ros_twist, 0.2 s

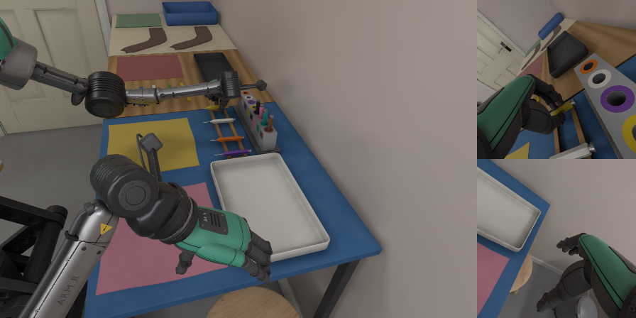R 516 -210 930, 0 0 -100, 100 0 0, 96, tips 15 -12 123, 21 106 124, 4 106 125, -13 107 122, -28 104 102. L 601 448 812, -7 29 -95, 9 -95 -30, 8, tips 15 -35 124, 24 -58 126, 6 -59 125, -10 -40 63, -21 -39 57. Base. Camera 478 -461 1349, 16 75 -64, 98 -17 5

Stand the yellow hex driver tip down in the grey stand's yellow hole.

right_twist: {linear: {x: 0.000, y: 0.000, z: 0.000}, angular: {x: 0.00, y: 0.00, z: 0.00}}
right_gripper: {position: 0.096}
right_thumb: {thumb_x: 0.000, thumb_y: 0.000, thumb_z: 0.000}
right_index: {index_x: 0.000, index_y: 0.000, index_z: 0.000}
right_middle: {middle_x: 0.000, middle_y: 0.000, middle_z: 0.000}
right_ring: {ring_x: 0.000, ring_y: 0.000, ring_z: 0.000}
right_little: {little_x: 0.000, little_y: 0.000, little_z: 0.000}
left_twist: {linear: {x: 0.035, y: -0.051, z: 0.124}, angular: {x: -0.15, y: -0.68, z: -0.20}}
left_gripper: {position: 0.000}
left_thumb: {thumb_x: 0.000, thumb_y: 0.000, thumb_z: 0.000}
left_index: {index_x: 0.000, index_y: 0.000, index_z: 0.000}
left_middle: {middle_x: 0.000, middle_y: 0.000, middle_z: 0.000}
left_ring: {ring_x: 0.000, ring_y: 0.000, ring_z: -0.007}
left_little: {little_x: -0.001, little_y: -0.003, little_z: -0.006}
cmd_vel: {linear: {x: 0.000, y: 0.000}, angular: {z: 0.00}}
